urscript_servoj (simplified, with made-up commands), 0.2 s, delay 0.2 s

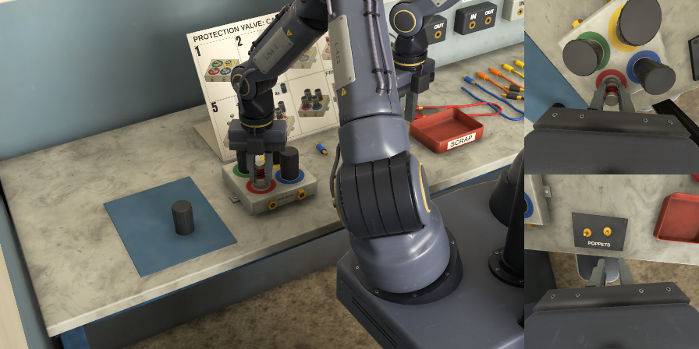R joints -28 30 -13 114 -18 45 22, 397 -115 153, 0 0 -100, 15 -99 0, 24. L joints -37 58 -50 98 31 42 123, 489 175 69, 0 0 -100, -59 -81 0, 23. Torso joints 526. Base. Camera -525 679 860, 73 -37 -57, -48 -88 -5
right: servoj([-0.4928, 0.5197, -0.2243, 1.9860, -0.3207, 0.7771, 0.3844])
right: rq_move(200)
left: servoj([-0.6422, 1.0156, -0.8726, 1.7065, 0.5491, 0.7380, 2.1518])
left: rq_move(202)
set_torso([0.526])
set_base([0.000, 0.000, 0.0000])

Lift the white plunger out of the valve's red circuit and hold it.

right: servoj([-0.5008, 0.5341, -0.2192, 1.9733, -0.3172, 0.7798, 0.3912])
left: servoj([-0.6851, 0.9700, -0.9135, 1.7059, 0.5189, 0.7961, 2.1733])
left: rq_move(254)
